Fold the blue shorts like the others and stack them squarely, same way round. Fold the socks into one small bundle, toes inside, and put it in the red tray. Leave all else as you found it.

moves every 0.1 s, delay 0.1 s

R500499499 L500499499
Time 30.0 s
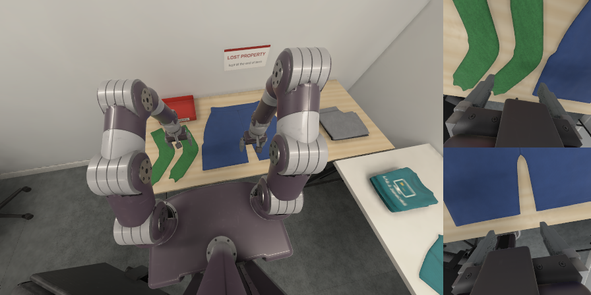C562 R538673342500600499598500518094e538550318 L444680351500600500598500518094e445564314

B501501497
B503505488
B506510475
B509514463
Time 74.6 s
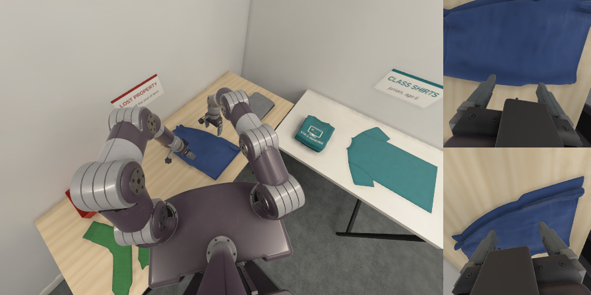C562 R486698387493599492576500435090e510596342 L450699348517596520575500434089e443580307

hold
hold
R501499499
hold
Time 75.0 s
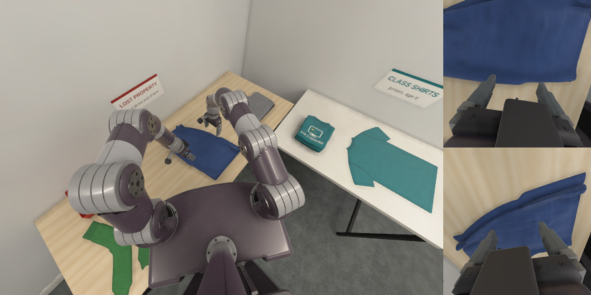C562 R486698387493599492575500434090e510596342 L451699347517597519575500434089e443580307

hold
R500499498 L500499498
R499499498 L499499498 B501499500
R499499497 L499500498 B501498500
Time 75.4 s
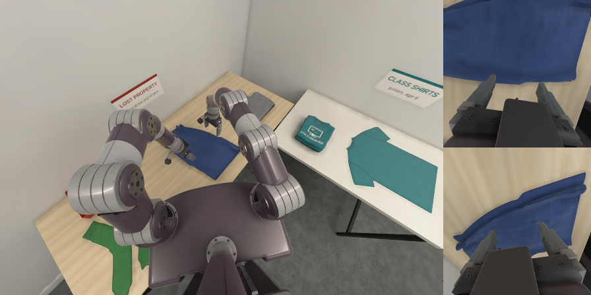C562 R485698387493599492575500434090e510596342 L450699347517597519575500434089e443580307

R499500497 L499500497 B502497501
R499499497 L499499496 B502497501
R498499496 L498499497 B502497500
R498499496500501500500 L497499496 B502496500
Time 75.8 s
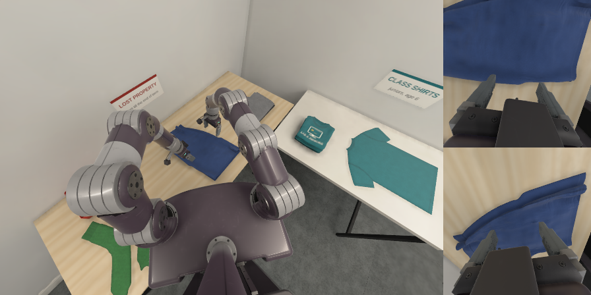C562 R485698386493599492575500434090e509596342 L449699346517597519575500434089e442580306

R497499495 L497499495 B503495501
R497499495 L497499495 B504494501
R497499495 L496499495500501500500 B504494501
R496499494 L496500495 B504494501
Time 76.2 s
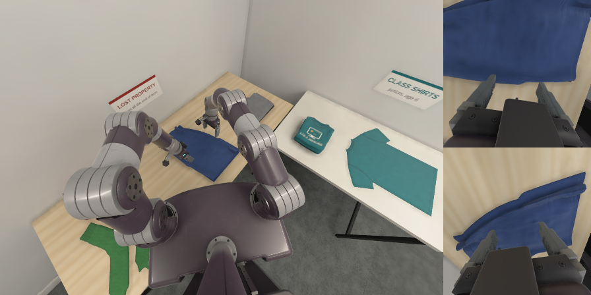C562 R483698385493599492575500433090e508595341 L448699345517597519575500433089e441580305

R495499493 L495499494 B504493501
R495499493 L494499493 B505493502
R496499493 L495499492 B505492502
R495499493 L495499493 B506492501
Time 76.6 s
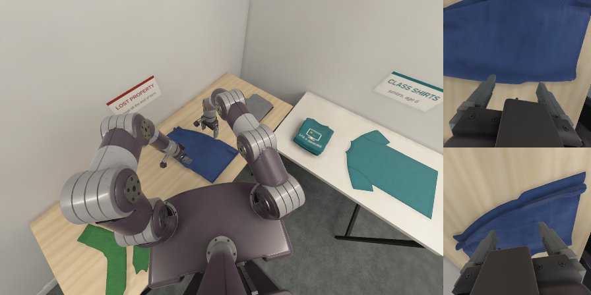C562 R481698382493599492575500433090e507594340 L445699342517597519574500433089e440580303

R494499492 L494500493 B506491501
R494499491500501500500 L493500492 B506491502
R494499491 L493499491500501500500 B506490502
R493499491 L493499491 B507490502
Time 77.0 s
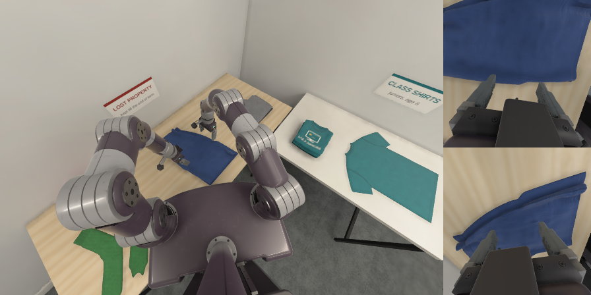C562 R478698379493599492574500433090e505593338 L442699339517597519574500433089e438580300

R493499490 L493499491 B507489502
R493499491 L493499491 B507489502
R493499491 L493499491 B507489502
R492499489500501501500 L492500490 B508488502
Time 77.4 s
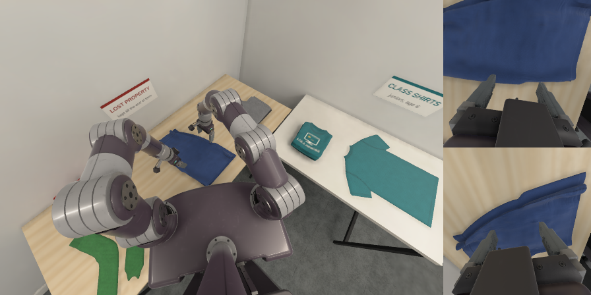C562 R475698375493599493574500433090e502591337 L439699336518597519574500432089e436579297

R492499488 L491499490500501500500 B508488502
R492499490 L492499490 B508487502
R492499490 L491499489 B508487502
R491499488 L491499489 B509487502
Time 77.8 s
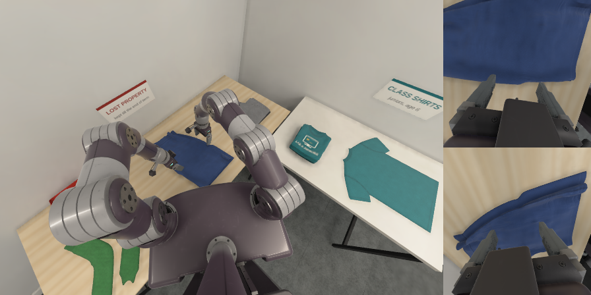C562 R471698371493599493573501432090e500590335 L435699332518597519573500432089e433579294

R491499488500501500500 L491499489 B509487502
R491499489 L490500489 B509487503
R491499489 L491500489500501501500 B509486503
R491499488 L491499489 B509486502
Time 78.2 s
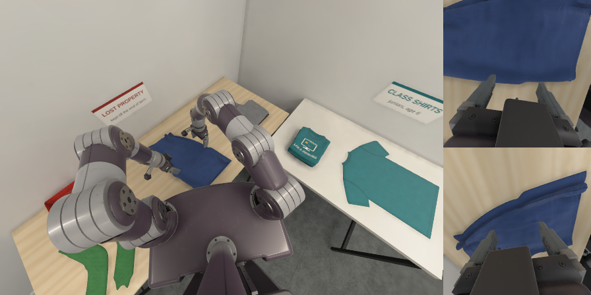C562 R467698366493599493573500431090e497589332 L430699327518597519573500431089e430579291

R491499488 L491499489 B509486502
R491499488500501500500 L490499489500500500500 B509486503
R490500488 L489499488500501500500 B509485503
R490499488 L490500488 B509485502
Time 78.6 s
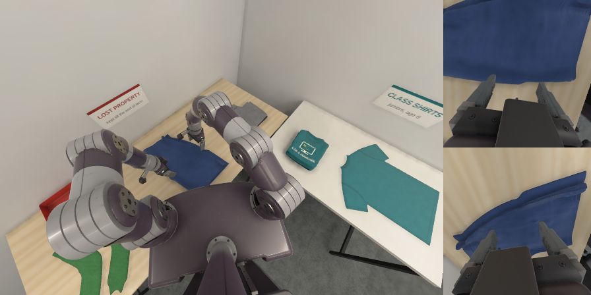C562 R462698361493599493572500431090e494588329 L425699323518597519572501431089e428579288

R490499488 L491500489 B509486502
R491499488 L490499489 B510486503
R490499487499501500500 L489499488 B510485503
R490499488 L490499489500501500500 B510485503
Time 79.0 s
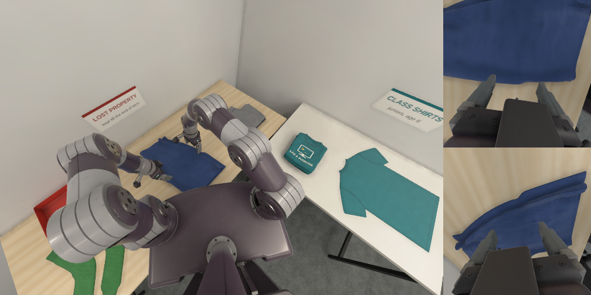C562 R457698356493600493572500431090e491588327 L420699318518596519572501430089e425579285

R491499488 L491499489 B509486502
R490499488 L490499489 B509486502
R490499488500501501500 L490499488 B509485503
R490499488 L490499489 B509485503
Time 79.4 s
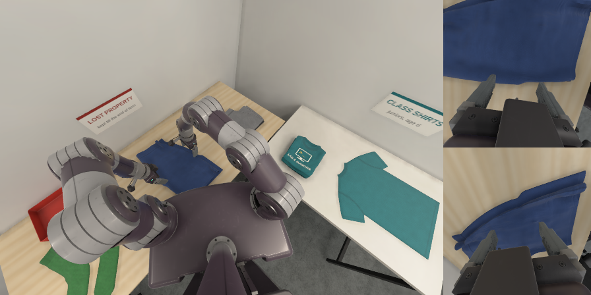C562 R453698351493599492571500430090e488588324 L415699313518596519571500430089e422579282

R491499489 L490499489499501501500 B509486503
R491499489 L490499490 B510486502
R490499489500501500500 L490500490500501500500e489498498 B510486502
R490499489 L490500490e489500498 B509487502
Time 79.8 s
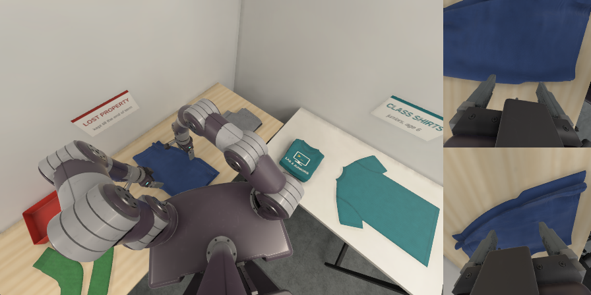C562 R448699347493599492571500429090e485588321 L410699309518597518570500429089e419579280

R491499489 L491499490e493500495 B508487503
R492499488 L491499489 B508487503
R492498488 L492499489 B508487502
R492499490 L491499491 B508487502
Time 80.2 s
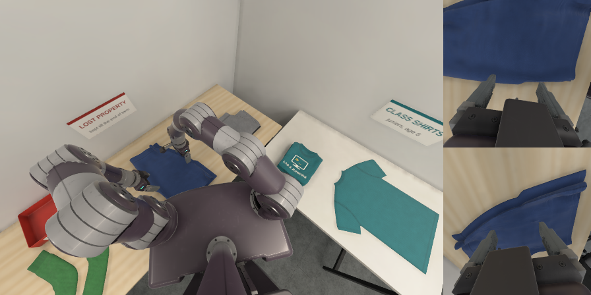C562 R444699342493599493570500429090e482588318 L406699305519596519570500429089e416579278

R491500491500501500500 L491499491500501500500 B508487502
R492499491 L492499491 B508488502
R492499490 L492499491 B508489502
R492499490 L491499491 B508489502
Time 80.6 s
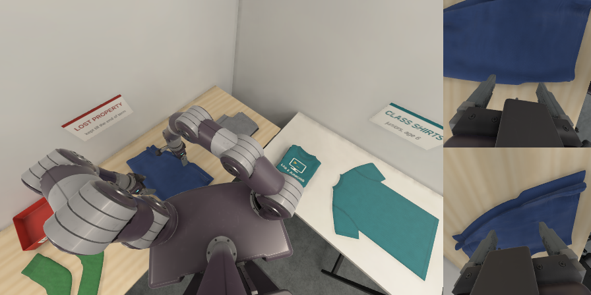C562 R440699338493599493570500428090e480589315 L402700301519596519569500428089e413580275

R493499491 L492499492 B507489502
R493499491 L493499493500501501500 B507489502
R494499491 L494499492 B507490502
R494499492500501500500 L494499492 B506491502
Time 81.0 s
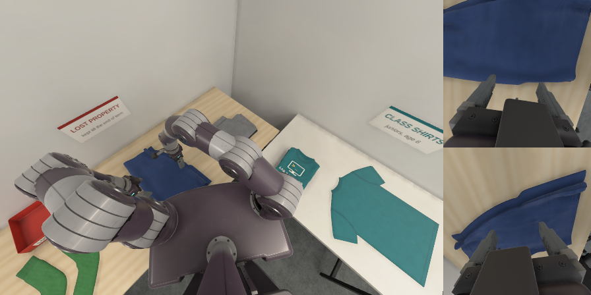C562 R436699334493599493570500428090e478589313 L398699298519596519569501427089e411580273

R494499493 L493499493 B505491502
R494499492 L494499493 B506491501
R495499493 L495499494 B506492501
R496499494500500501500 L495499495 B505492501
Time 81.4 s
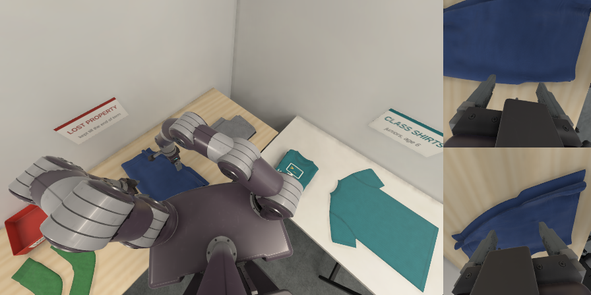C562 R433699332493600493569500428090e477590311 L395699295519596519569501427089e409580272

R496499494 L495499495499501500500 B504493502
R496499494 L496499494 B504493502
R496499494 L496499494500500500500 B504494501
R497499495500501500500 L496499495 B504494500
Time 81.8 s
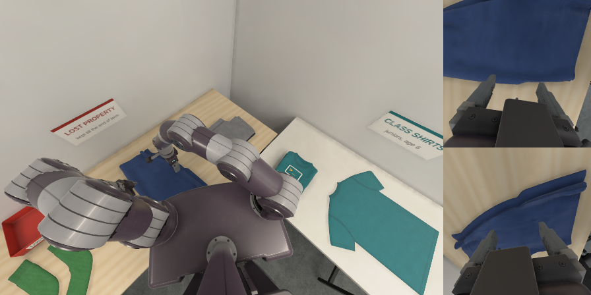C562 R431699329492599493569500428090e475590309 L392700293519597518568500427089e408580271

R497499496 L497499497 B503495501
R498499497 L498499497 B503496501
R498499496 L498499496 B503496501
R498499496 L498499497 B502496501
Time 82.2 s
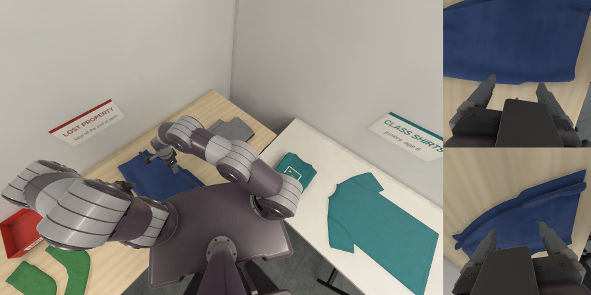C562 R429699328492599493568500427090e475591308 L390699291519597518568500427089e407581270

R499499498 L499499498 B502497500
R500498498 L500499498
R500499498 L500499498 B501499500
L499499498
